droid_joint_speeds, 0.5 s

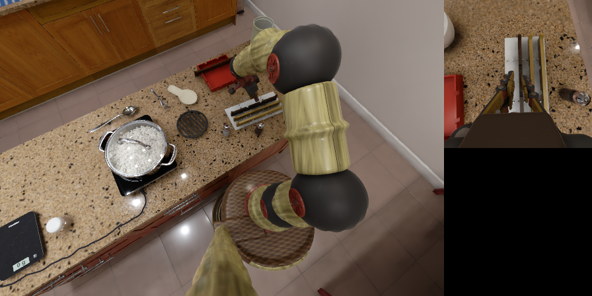R joints -3 0 56 83 -38 41 108, 577 -79 95, 12 -40 -91, -96 -27 -1, 18. Torso joints 301. Base. Camera 31 183 857, 35 -6 -93, -15 -99 0

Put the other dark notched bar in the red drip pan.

[0.01, -0.03, 0.01, 0.03, 0.00, -0.01, 0.00, 0.86, 0.000, 0.000, 0.000, 0.000]
